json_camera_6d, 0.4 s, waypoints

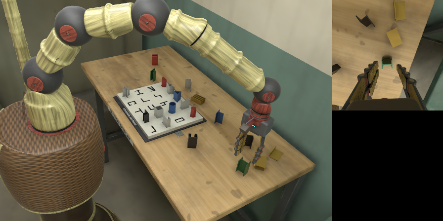R 296 157 1086, -5 79 61, 73 44 -52, 52. Base. Camera 876, 4 -79 -61
{"arm": {"position": [0.296, 0.157, 1.086], "rotation": [0.683, -0.418, 0.599, 0.729, 0.445, -0.521], "gripper": 0.052}, "base": [0.000, 0.000, 0.000]}

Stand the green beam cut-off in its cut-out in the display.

{"arm": {"position": [0.294, 0.181, 1.107], "rotation": [0.684, -0.424, 0.594, 0.729, 0.441, -0.524], "gripper": 0.052}, "base": [0.000, 0.000, 0.000]}
